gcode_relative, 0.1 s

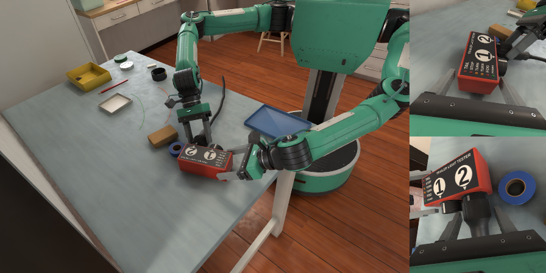R 774 -256 835, 43 42 -80, 17 -91 -39, 66. L 830 -122 844, 17 -86 -48, -98 -19 0, 90. Camera 1248 131 1429, -58 -44 -69, -52 85 -11

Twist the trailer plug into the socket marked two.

T1 G91 G1 X-0.1 Y-0.3 Z-0.3 A-0.3 B-0.1 C0.1 S66.2
